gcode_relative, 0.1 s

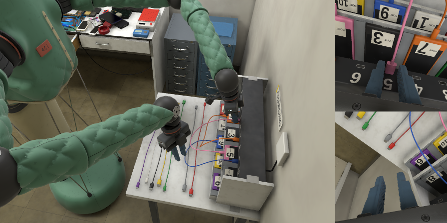R 744 -267 236, 26 -17 -95, 54 84 0, 21. L 929 -18 201, 31 0 -95, -3 100 0, 22. Base. Camera 842 -772 1080, -17 63 -76, 97 23 -3

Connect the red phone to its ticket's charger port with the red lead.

T1 G91 G1 X1.4 Y-0.7 Z-0.5 A0.0 B0.0 C-2.0 S20.7
T2 G91 G1 X-7.4 Y0.1 Z10.8 A0.0 B0.0 C1.0 S21.7
